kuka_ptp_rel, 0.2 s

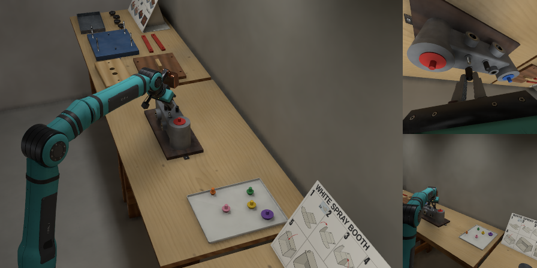R joints -31 12 84 0 50 0, 783 440 1006, 47 29 -83, -52 85 0, 15. Camera 108 -1276 2167, 35 73 -58, 90 -44 0

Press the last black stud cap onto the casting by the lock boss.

PTP_REL {A1 -0.04, A2 0.06, A3 0.08, A4 -0.03, A5 -0.15, A6 0.05}
GRIP(0.0)
